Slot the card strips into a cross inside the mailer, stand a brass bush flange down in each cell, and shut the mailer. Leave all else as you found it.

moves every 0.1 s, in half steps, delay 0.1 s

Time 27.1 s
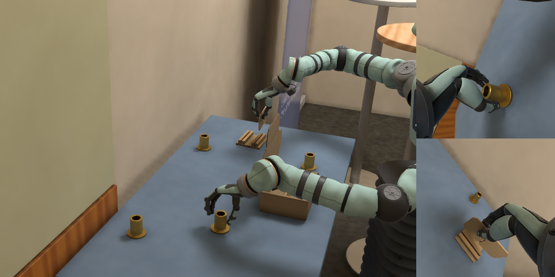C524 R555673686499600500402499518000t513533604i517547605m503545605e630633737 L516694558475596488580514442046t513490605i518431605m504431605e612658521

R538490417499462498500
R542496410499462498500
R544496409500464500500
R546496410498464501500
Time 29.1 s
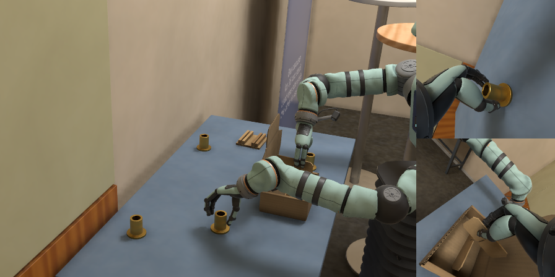C524 R574673595501600501463501407000t513533604i517547605m503545606e600645687 L516694558475596488580514442046t513490605i518431605m504431605e612658521

R498512501
hold
hold
hold
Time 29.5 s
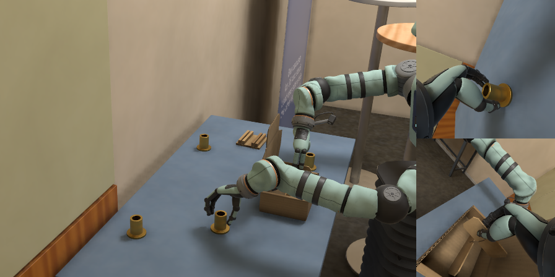C524 R573675595500600499467500406000t513533604i517547605m503545606e600648685 L516694558475596488580514442046t513490605i518431605m504431605e612658521

hold
hold
R502496503
L502494503
R502496503
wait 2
R503502501499494503500
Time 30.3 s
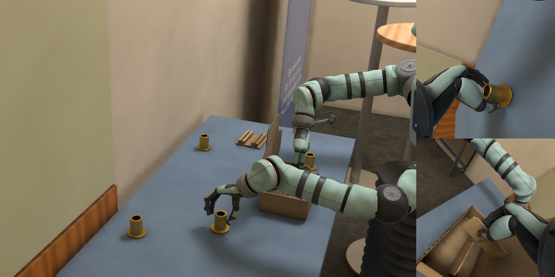C524 R573675595500600499466499406000t513533604i517547605m503545606e600648686 L516694558475596488580514442046t513490605i518431605m504431605e612658521

R503510501497488506500
R504524503495486507500
R505536502494488506500
R505548502
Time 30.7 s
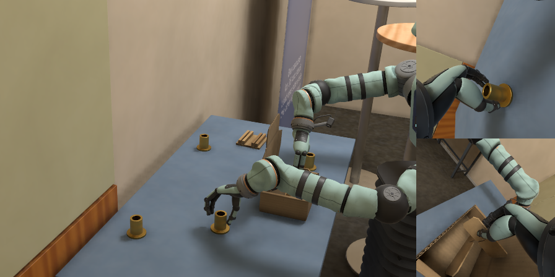C524 R573678595496600497473497404000t513533604i517547605m503545606e601651686 L516694558475596488580514442046t513490605i518431605m504431605e612658521

R503556501
R503546501
R501530502
R501520502
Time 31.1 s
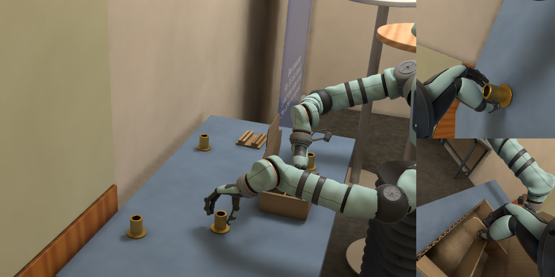C524 R573690595496600496476495403000t513533604i517547605m503545606e604659687 L515694558475596488580514442046t513490605i518431605m504431605e612658521

R504514503
R504506503
hold
R503498501500498500500
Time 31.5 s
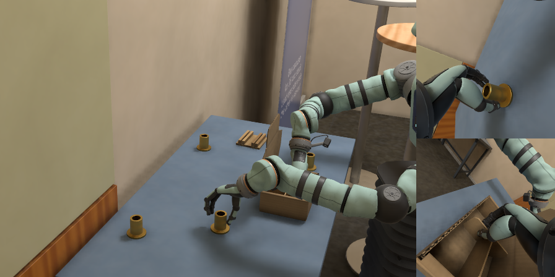C524 R573693595496600496476495403000t513533604i517547605m503545606e605661687 L516694558475596488580514442046t513490605i518431605m504431605e612658521

hold
hold
Rt500501500 Lt500497500i500503500m500503500
Ri500499500 Lt500491500i500508500m500508500
Rt500499500i500501500m500501500 Lt500488500i500512500m500512500
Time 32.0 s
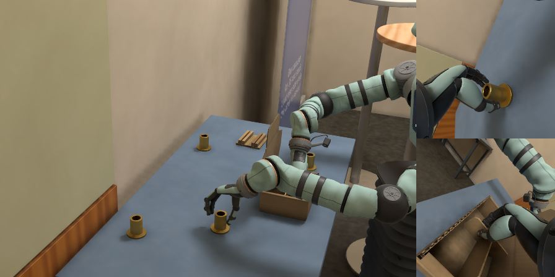C524 R573693595496600496477495403000t513533604i517547605m503545606e605661687 L516694558475596488580514442045t513490605i518432605m504432605e612658521

Rt500499500i500502500m500502500 Lt500489500i500512500m500512500
Rt500498500i500503500m500503500 Lt500500499i500504500m500503500
Rt500497500i500503500m500503500 Lt500496499i500502499m500498499
Rt500494500i500506500m500507500 Lt501489497i500506498m500499499
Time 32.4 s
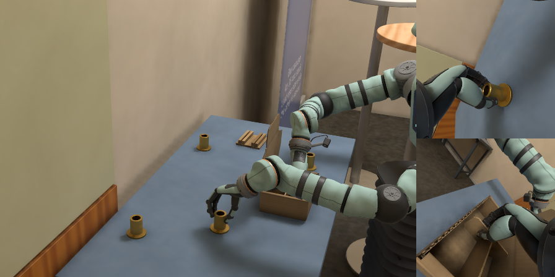C524 R573694595496600496477495403004t512532605i517548605m503547606e605661687 L515694558475596488580514442028t513482605i518441606m504443606e612658521

Ri500504500 Lt501484496i499508497m500502498
Rt500496500 Lt501486497
Lt502485496i499512497m500505499
R501494502
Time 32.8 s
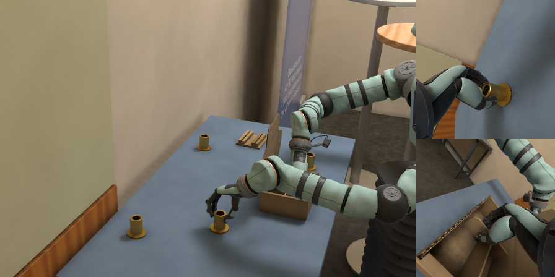C524 R573694595496600496477495403015t512526605i517553605m503554606e605661687 L516694558475596488580514442026t512480604i517441605m503442604e612658521

R501480502 L504492503
R504462503 L504486503
R506446506499496503500 L504476503
R508434514498492505500 L504466503
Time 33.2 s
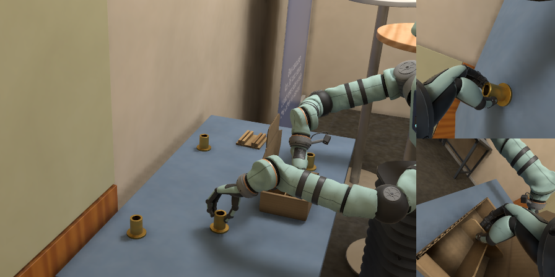C524 R573690595496600496477495403016t512525605i517553605m503554606e604659687 L515694558475596488580514442026t513480604i517441605m503443605e612658521

R515438540498488508500e502480536 L505446502500504500500
R524452567496484509500e515492560 L509430500500510500500
R531474585496482509500e528504578 L527422499500520500500
R535494595498482508500e539512586 L550428495500528500500
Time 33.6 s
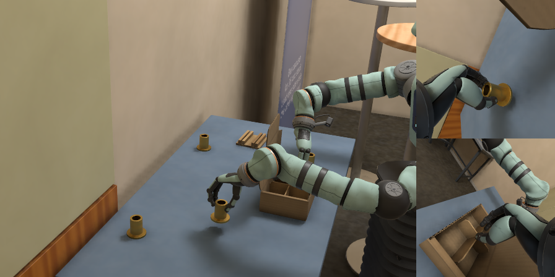C524 R575678602490599493486492401016t512525605i517553605m503554606e604654696 L516683558474596489578514439026t513480604i517441605m503443605e612653519

R534504598498484505500e547514588 L575450486500530500500
R534504598498484505500e555512586 L591474482499528498500
R536504597497484506500 L599488481501526497500t500485496
R535504595497484506500 L600492483502526499500
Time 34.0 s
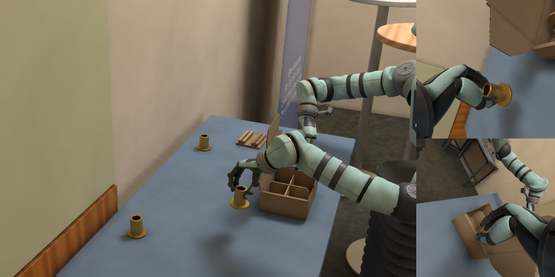C524 R582677623485598489499489401016t512525605i517553605m503554606e615657715 L530673555472596494563514424026t513480604i517441605m503443605e620650507

R533506596499484507500 L599494493501528497500
R531506593499484507500 L594494505501530497500
R525512578498486505500 L577496531501534497500
R520520560497488504500 L555496558501536497500
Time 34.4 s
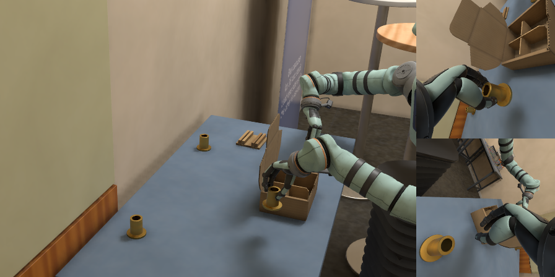C524 R589678644480597485511487401016t512525605i517553605m503554606e631656732 L552672554471596500547514413026t513480604i517441605m503443605e633650495

R511526537499490503500 L529498580501532497500
R506526515501494502500 L509498594501528497500
R502516503 L496496596502526499500
R501504502500498500500 L495496590500524500500
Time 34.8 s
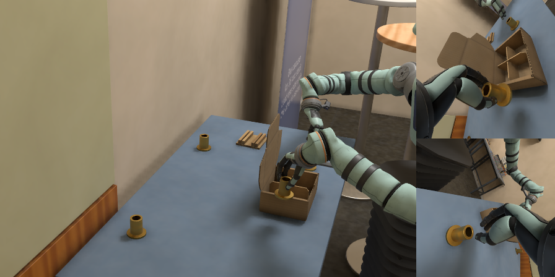C524 R591684652479596482519486403016t512525605i517553605m503554606e639658737 L559672571473596507524514404026t513480604i517441605m503443605e628652500

L497496577500520500500
L500498562501518502500
L501508538501514502500
L503516517500510500500
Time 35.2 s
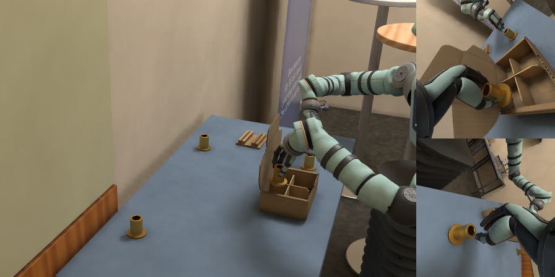C524 R591685652479596482520486403016t512525605i517553605m503554606e639658737 L557673588475596511508513401026t513480604i517441605m503443605e617654511

L502512503
hold
hold
hold
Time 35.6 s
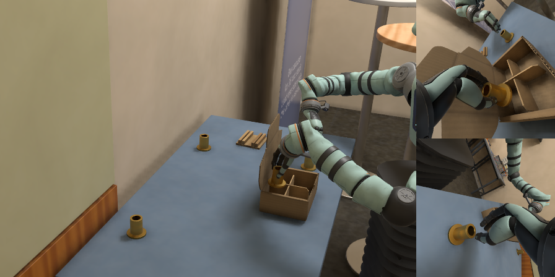C524 R591685652479596482520486403016t512525605i517553605m503554606e639658737 L557676590476596512504513401026t513480604i517441605m503443605e616655513

hold
R503498498
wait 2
R503496498 L503494498
hold
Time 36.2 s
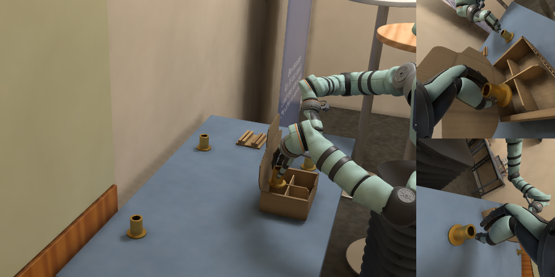C524 R591685652479596482519486403016t512525605i517553605m503554606e639658737 L557676590476596512504513401026t513480604i517441605m503443605e617655513

hold
Rt500497500i500503501m500502500 L502496499
Rt500492500i500508501m500508500
Rt500487500i500513500m500513500
Rt500488500i500512500m500512500
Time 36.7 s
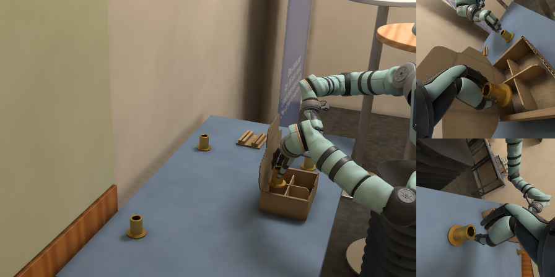C524 R592685652479596482520486403026t512520605i517559606m503559606e639658737 L557676590476596512504513401026t513480604i517441605m503443605e617655513

hold
hold
hold
hold
R502500499 L502498499
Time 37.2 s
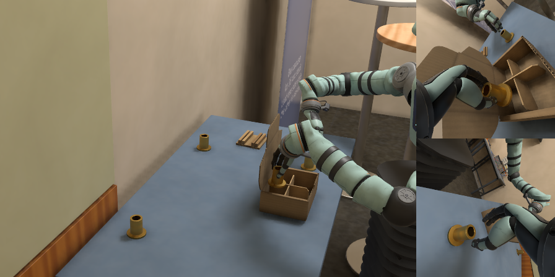C524 R592685652479596482520486403045t512511605i517568606m503569606e639658737 L557676590476596512504513401026t513480604i517441605m503443605e617655513

R503510498 L501508497499500498500
R507520496 L500524496497500495500
R505528497 L501542497
R503530498 L502554499
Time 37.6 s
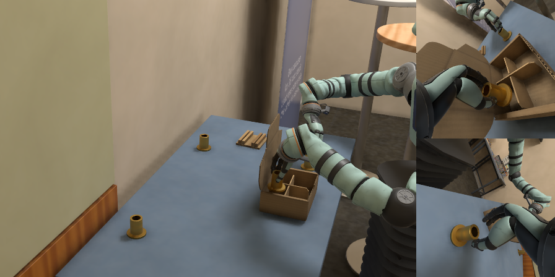C524 R592688651479596482520486403045t512511605i517568606m503569606e639660737 L556680589478597511504512401026t513480604i517441605m503443605e617656514

R503526498 L502552499
R502520499 L503542498
R502510499 L504528500
L503516501
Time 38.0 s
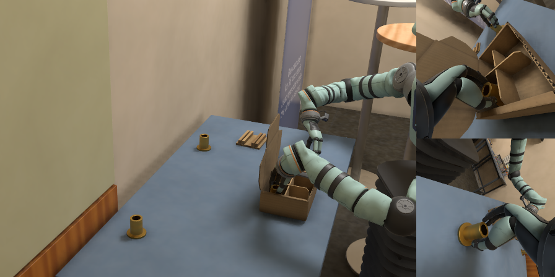C524 R592694651479596482520486403045t512511605i517568606m503569606e641664736 L556692589478597511504512401026t513480604i517441605m503443605e619663515

L503506501
hold
hold
hold
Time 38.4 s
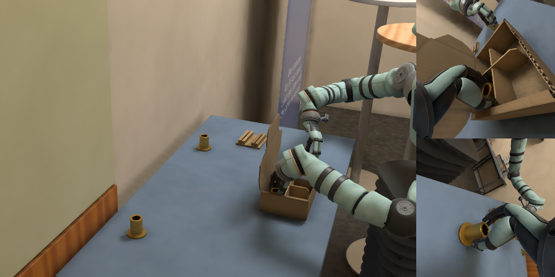C524 R592694651479596482520486403045t512511605i517568606m503569606e641664736 L556693590478597511504512401026t512480604i517441605m503443605e619664515

Rt500507500i500495500m500494500 L502498499t500493499i500506499m500502499
Rt500512500i500489500m500488500 Lt501500500i500501500m500501500
Rt500512500i500488500m500487500 Lt500501500i500499500m500499500
Rt501503500i500490500 Lt500501500i500498500m500498500
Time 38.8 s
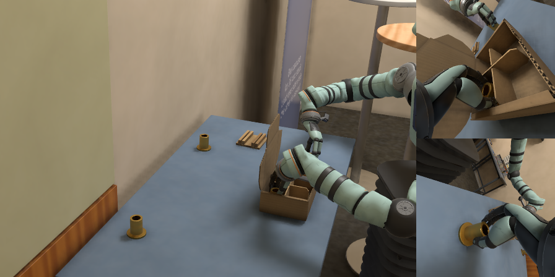C524 R592694651479596482520486403031t512517605i517561606m503561606e641664736 L556693590478597511504512401028t512482604i517440605m503442605e619664515

Rt501503499i500498499m500502499 Lt500502500i500498500m500497500
Rt501510497i500495497m501502498 Lt500502500i500497500m500497500
Rt501517495i500492497m501499498 Lt500504500i500496500m500495500
Rt501515496 Lt500505500i500497500
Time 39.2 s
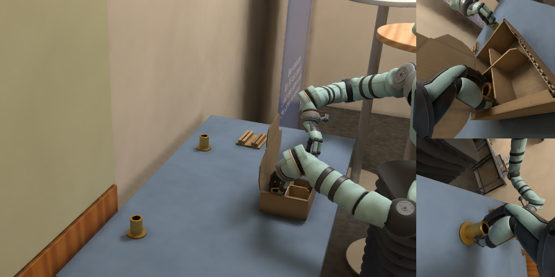C524 R592694651479596482520486403027t512520604i518560605m503559605e641664736 L556694590478597511504512401032t512483604i518437605m503439605e619664515

Rt502515496i499488497m500495499 Lt500505500m500497500
Ri499487497 Lt500505500
R503492498 L503488496
R502490499 L503472498
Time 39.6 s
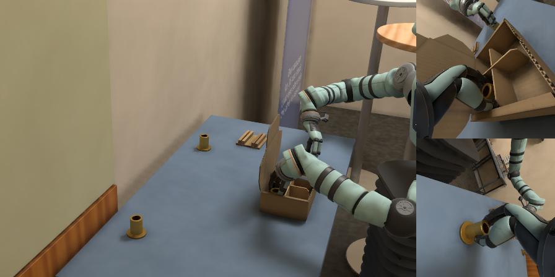C524 R592694651479596482520486403025t512521604i517560605m504558605e641664736 L556693590478597511504512401040t512487604i518435605m503435605e619664515

R502482499 L502456499500496500500
R503470501 L502448499501490497500
R502454499501506502500e491484505 L506446494500484496500t500498500
R503436498500514500500 L512444489502476495500
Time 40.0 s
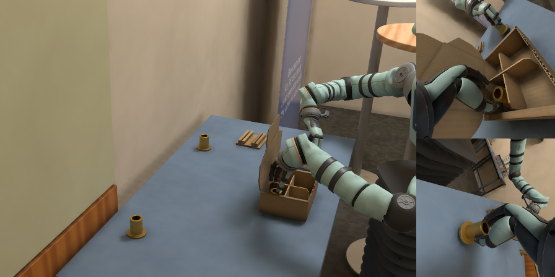C524 R592690651479596482519486403025t513520604i517560605m504557604e640662736 L556684589479597509510512401042t512489604i518435605m503435605e618660514

R499430489500522500500 L518450479501468493500
R490432478500530500500 L523456471501466493500t500498500
R479446462500534500500 L529466461502468492500
R467464445498536501500 L535474451501468490500e534478458
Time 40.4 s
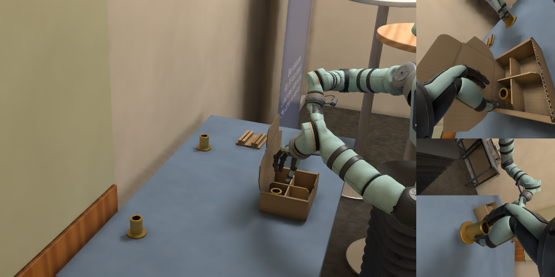C524 R590676648476596487500487401025t513520604i517560605m504557604e636655737 L560674584482598505534511406039t513487604i518435605m503435605e620652507

R458480432498538501500 L537478447501466490500
R453488423498538501500 L539480446501466493500
R451490420500536500500e428514419 L539480446500468491500
R451492420501536502500t500515496i500488497 L539478446500468491500
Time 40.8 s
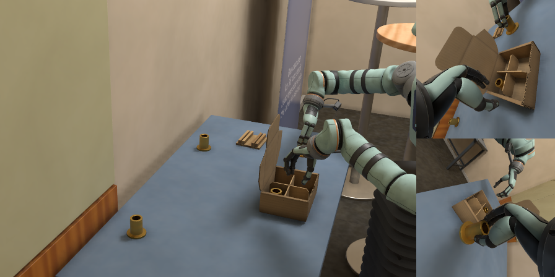C524 R580673633474596494472487405025t513520604i517559605m504557604e622654726 L569670572487599502557509418039t513486604i518435605m503435605e629646497

R451494420499538503500 L540478448501468490500
R452494422499538503500 L540478448501468490500
R457494430499534503500 L540478448500468491500
R463498442499528503500 L539478451501468493500
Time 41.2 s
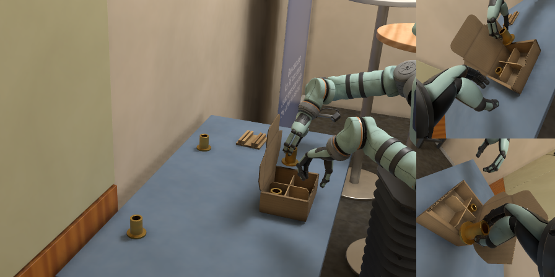C524 R568672616473596502447487416025t512521604i518559605m504557605e609654706 L577666560493600500576505435039t513486604i518435605m503435605e641636489

R476506461499522503500 L536482457501470493500
R489514481501516502500 L530484463501474493500
R498514497500510500500 L523486471499480494500
L519488480500486496500
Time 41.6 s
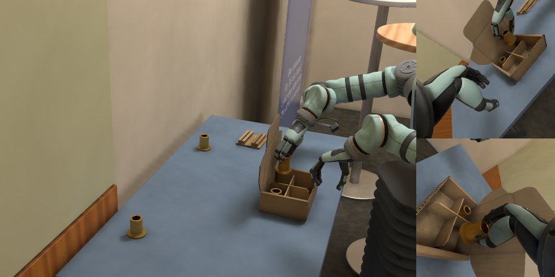C524 R564675608473596506435487425025t512521604i518559605m504557605e604654694 L584663551498600500588502453039t513486604i518435605m503435605e653624484

L512490489499492498500
R503496501499500503500 L506494494
hold
hold
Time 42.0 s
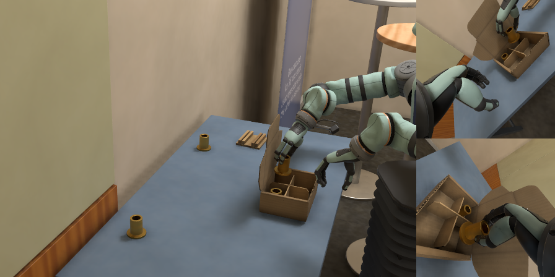C524 R564676608473596506434486426025t512521604i518559605m504557605e604655694 L586662548500600500591500458039t513486604i518435605m503435605e658619484

hold
R504496503t502515496
L504496503
R503496505
R503496505 L504496503
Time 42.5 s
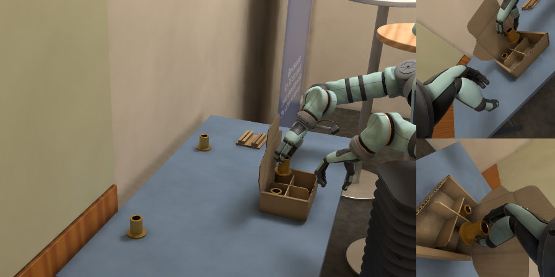C524 R564676608472596506434486426025t512521604i518559605m504557605e604656694 L586662548500600500591500458039t513486604i518435605m503435605e658619484

hold
hold
R501500502499500494500
R498508501497500490500
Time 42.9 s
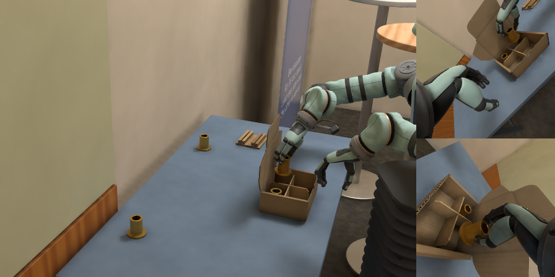C524 R564676609473596506434486426025t512521604i518559605m504557605e605656694 L586662548500600500591500458039t513486604i518435605m503435605e658619484

R498526501499500494500
R499542503
R502550503
R504546503t503515496i499488497m500495498
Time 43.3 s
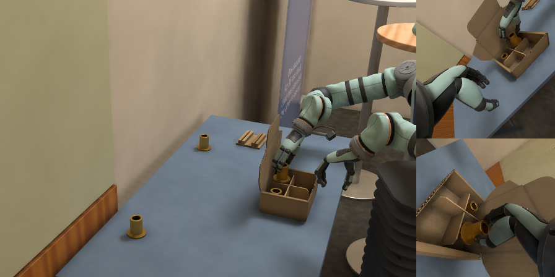C524 R563684609477597505434488426025t512521604i518559605m504557605e606659694 L586662548500600500591500458039t513486604i518435605m503435605e658619484

R503538501
R503528501
R503518501
R504510503
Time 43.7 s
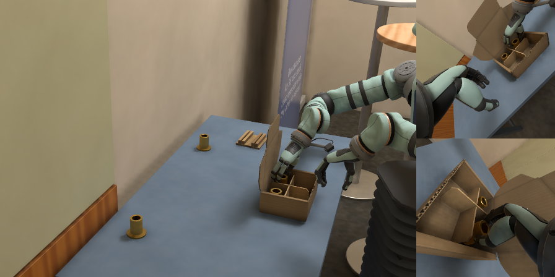C524 R563692609477597505434488426025t513520604i518559605m503557604e608664694 L586662548500600500591500458039t513486604i518435605m503435605e658619484

R504504503499500498500
hold
hold
Rt501514497m501496499
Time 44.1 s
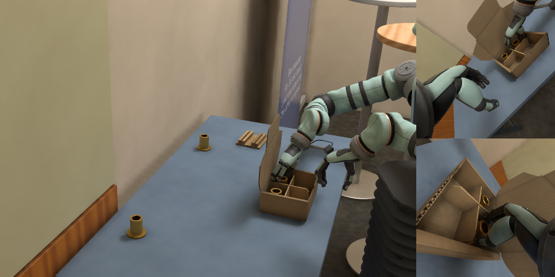C524 R563694609478597505433489426025t513520604i518559605m504557604e609665694 L586662548500600500591500458039t513486604i518435605m503435605e658619484

R501500502t500507499i500495499m500498500
Rt501500500i500501500m499500500
Rt500499500m500501500
R502498503t500499500i500502500m500502500
R502482503t500498500i500502500m500502500
R504460503t500497500i500503500m500503500
R506440503501504502500t500496500i500504500m500505500
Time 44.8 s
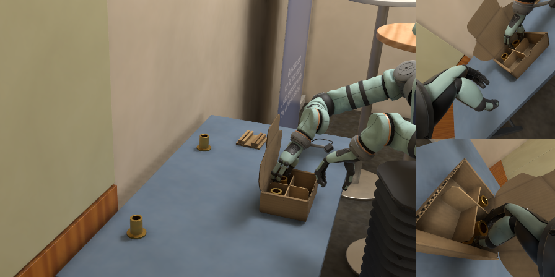C524 R563692609478597505433489426031t513518604i518563605m503559604e608665694 L586662548500600500591500458039t513486604i518435605m503435605e658619484

R510430510501508502500i500502500
R533436530500510500500m500503501
R553450551500512500500m500502501
R565472564500514500500t500499500
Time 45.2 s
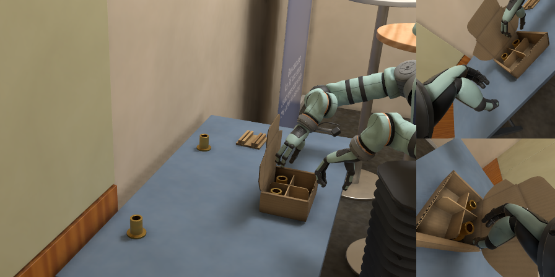C524 R568678613477597507429488430038t513514604i518565605m503564605e606658696 L586662548500600500591500458039t513486604i518435605m503435605e658619484

R572490572500514500500
R569498578503514501500
R556500584502516499500
R518500586502518499500
